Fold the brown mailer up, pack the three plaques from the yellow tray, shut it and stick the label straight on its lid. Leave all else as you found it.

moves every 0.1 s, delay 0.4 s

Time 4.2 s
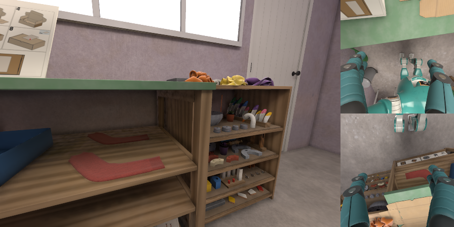C511 R525451300500600501401500484126t500425646i512574647m488574647e588429311 L430441317500600500599500517126t500575645i512426647m488426647e390418265 E491510

hold
R500498500 L500498500
R500494500e502492496 L500494499e501493498
R500489499e503486495 L500489499e501487497
R500484499e502482495 L500483499e501483497
R500480499501500500500e501480495 L500480500e502480498
R500476500e500477495 L500475500501500500500e504477497
R500474500e499477495 L500473499e505478498
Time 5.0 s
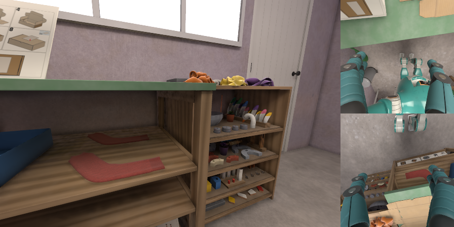C511 R525450300500600501401500484126t500425646i512574647m488574647e589428309 L430441316500600500599500517126t500575645i512426647m488426647e391418264 E491510

R500477500e500480496 L500477499e504480499
R500480500e500481497 L500481500e503481499
R500482500e501481497 L500482501e502481498
R500480500e501480496 L501480500e502480498
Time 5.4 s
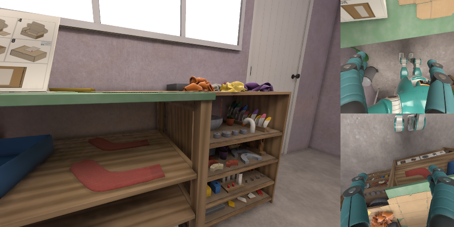C510 R525448299500600502401501484126t500425646i512574647m488574647e589427307 L430438316500600501599500517126t500575645i512426647m488426647e392417263 E491510

R500479500e501479496 L501479500e503479498
R500479499e501479496 L500479500e502479498
R500479499e501478496 L500478500e502478498
R500477500e501477496 L500477499e502477497
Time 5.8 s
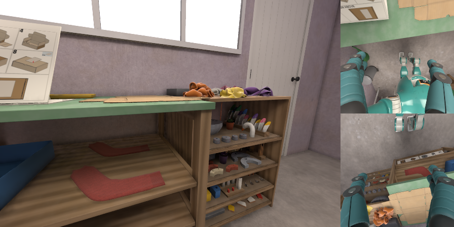C511 R525448299500600502401501484126t500425646i512574647m488574647e589426305 L430438315500600501599500517126t500575645i512426647m488426647e394416261 E491510

R500477500501500500500e501477495 L500477499e502477497
R500477499e500477495 L500477499501500500500e503478497
R500479499e500480496 L500479500e503479497
R500480500e500481496 L500480500e503480498
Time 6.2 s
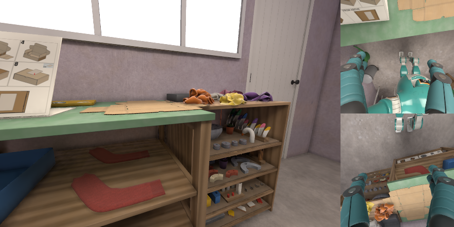C511 R525448297500600501401501484126t500425646i512574647m488574647e589426302 L431438314500600501599500517126t500575645i512426647m488426647e395416259 E491510

R500480500e501480495 L500479500e503480498
R500481499e501480495 L500480499e503480498
R500480499e501480494 L500480499e503479497
R500480500e501479493 L500480499e503479497
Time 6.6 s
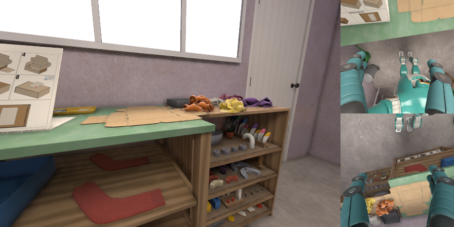C511 R526448296500600502401501484126t500425646i512574647m488574647e590427299 L431438312500600502599500517126t500575645i512426647m488426647e396416257 E491510

R500480500e501479492 L500481500e504480497
R499482501e501480491 L500482501e506480496
R500487502e502484492 L500488502e506483497
R500492502499500500500e503487492 L500494503499500500500e505486497
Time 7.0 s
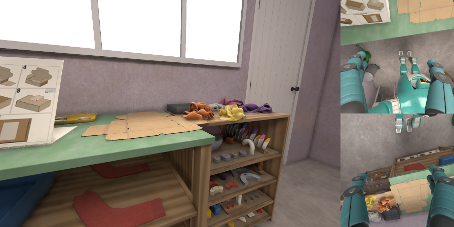C511 R526449294500600502401501484126t500425646i512574647m488574647e590429296 L431439311500600502599500517126t500575645i512426647m488426647e398419255 E491510

R499498503e502494495 L500499504e504492499
R499502503499500500500 L499502503499500500500
L499504502
hold
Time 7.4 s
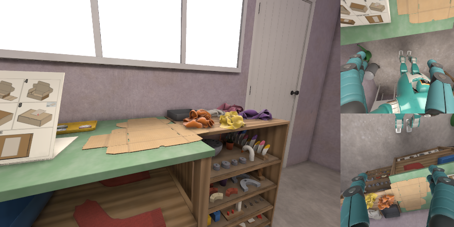C510 R526453294500600502401501484126t500425646i512574647m488574647e591432291 L431444310500600502599500517126t500575645i512426647m488426647e400422252 E491510

hold
hold
E505510
E516533
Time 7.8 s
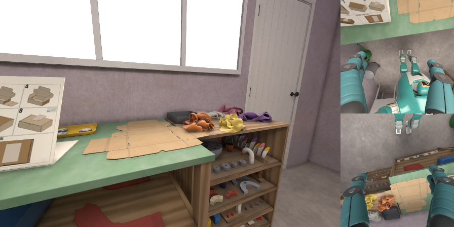C511 R526457294501600500401501484126t500425646i512574647m488574647e591434290 L431448311500600500599500517126t500575645i512426647m488426647e401424252 E491510

E529559
E535571
E530559
hold
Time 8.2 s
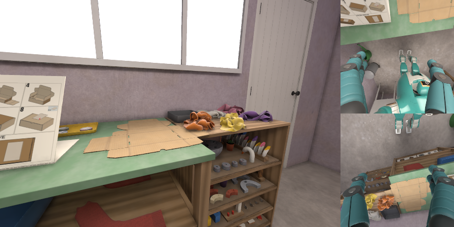C513 R527456294501600500401501486126t500425646i512574647m488574647e592433288 L433447312500600500599500515126t500575645i512426647m488426647e401423254 E492513

hold
hold
hold
hold
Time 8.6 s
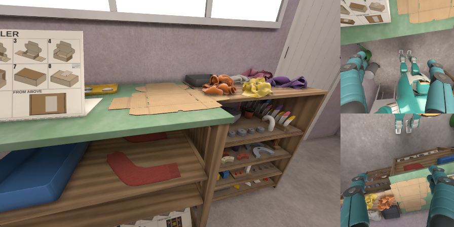C528 R535451290501600500400501500126t500425646i512574647m488574647e599428276 L444441321500600500600500502126t500575645i512426647m488426647e406417268 E499527

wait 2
B501499501
B504495504
B508488509
B513482514
B517477518
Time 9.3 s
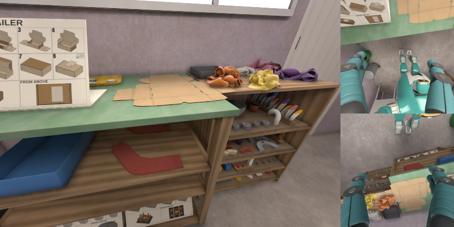C529 R536450290501600501400501501126t500425646i512574647m488574647e600427275 L445441322500600500600500501126t500575645i512426647m488426647e406417269 E500529

B520473521
B523469524
B525467526
B526466528
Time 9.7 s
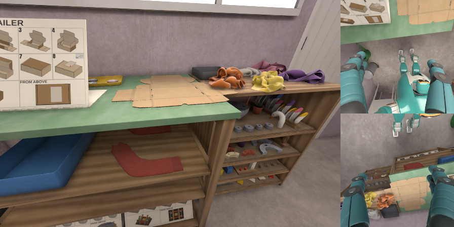C529 R536450290501600501400501501126t500425646i512574647m488574647e599427274 L445441322500600500600500501126t500575645i512426647m488426647e405417269 E500529

B526465528
B526465527
B524468525
B522471524
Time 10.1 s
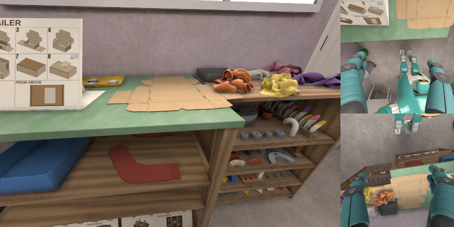C529 R536450290501600501400501501126t500425646i512574647m488574647e598427273 L445441322500600500600500501126t500575645i512426647m488426647e405417269 E500529

B520474521
B517478518
B512483513
B508489509
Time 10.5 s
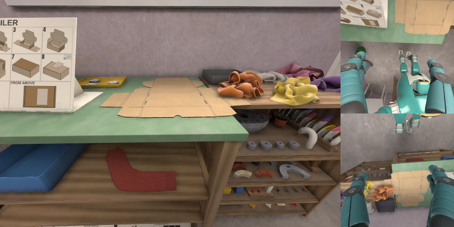C529 R536450290501600500400501501126t500425646i512574647m488574647e598427273 L445441322500600500600500501126t500575645i512426647m488426647e405417268 E500529

B503495504
hold
hold
hold
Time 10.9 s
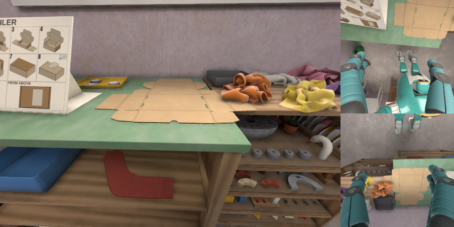C529 R536450290500600500400500501126t500425646i512574647m488574647e599427274 L445441322500600500600500501126t500575645i512426647m488426647e405417268 E500529

hold
hold
hold
hold
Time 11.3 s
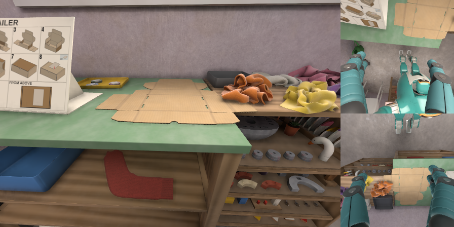C529 R536450290501600501400501501126t500425646i512574647m488574647e600427275 L445441322500600500600500501126t500575645i512426647m488426647e406417269 E500529

hold
hold
hold
hold
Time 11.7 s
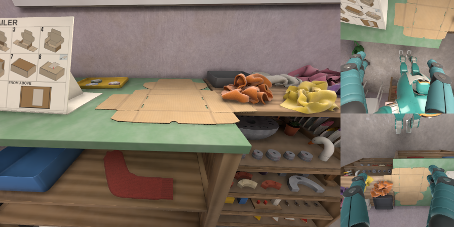C529 R536450290501600501400501501126t500425646i512574647m488574647e599427275 L445441322500600500600500501126t500575645i512426647m488426647e406417269 E500529

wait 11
Rt500502500i500498500m500498500 L503519504500500498500t500497500i500503500m500503500e494503498
Rt500511500i500489500m500489500 L506539508500501497500t500489500i500511500m500511500e489509500
Rt500512500i500488500m500488500 L507548510499501497500t500488500i500512500m500512500e488515504
Rt500510499i500489499m500489499 L507546510500501496500t500490500i500511500m500511500e490516505
Rt500507499i500490499m500490499 L507546510500501496500t500493500i500511500m500511500
Rt500506500i500489500m500489500 L507545510500501496500t500494500i500511500m500511500
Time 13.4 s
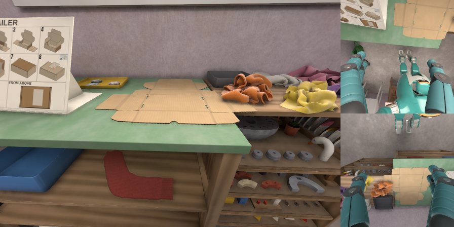C529 R536450290501600501400501501126t500427646i512572647m488572647e599427275 L446446323502600500600498501126t500573646i512428647m488428647e404419269 E500529

Rt500506500i500488500m500488500 L507546510500501496500t500494500i500511500m500511500
Rt500506500i500487498m500487498 L507546510500501496500t500494500i500511499m500511499
Rt500508500i500488493m500488493 L507545510500501496500t500493499i500511494m500511494
Rt500508500i500487487m500487487 L508546510500501496500t500492499i500512489m500512489
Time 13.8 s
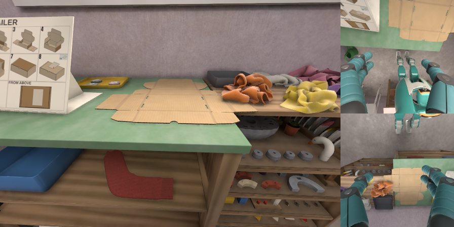C529 R536450290501600501400501501099t500440645i512556646m488556646e599427275 L450466327507600500600493499099t500560646i512444647m488444647e400426272 E500529

Rt500509499i500488487m500488487 L508545509500500496500t500491499i500513486m500513486
Rt500509495i500489491m500489491 L508546509500500496500t500491495i500511489m500511489
Rt500510491i500490496m500490496 L507545510501501496500t500491492i500510494m500510494
Rt500510488 L506543510501501496500t500491489i500508498m500508498
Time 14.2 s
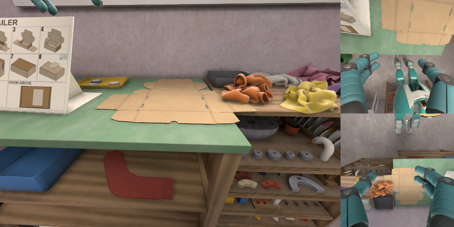C529 R536450290501600501400501501078t500447646i512542644m488542644e599427275 L452484331511599499599489497080t500553646i512456645m488456645e399433275 E500529

Rt500511488 L504527506t500488489
Rt500509493 Lt500490492
Rt500507497 L500500500500500500500t500492496
Rt500506500 Lt500494499
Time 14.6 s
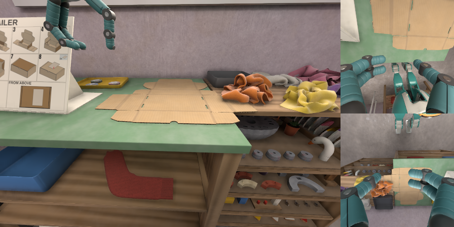C529 R536450290501600501400501501052t500459641i512528631m488528631e599427275 L456504335517599499598483496053t500541641i512471631m488471631e399443279 E500529

Rt500495503i500498499m500498499 Lt500505503
Rt500503500i500499500m500499500 Lt500497500
hold
R499501502500501501500
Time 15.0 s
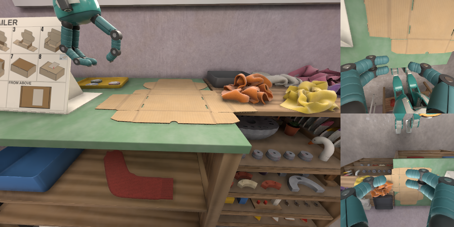C529 R536450290501600501400501501036t500471630i512524631m488524631e599427275 L457510337519598499598481496035t500529630i512477631m488477631e399447280 E500529

R498503504501502502500
R497506507502503503500
R496507509502503504500e505502498
R495508512503504505500e506502497
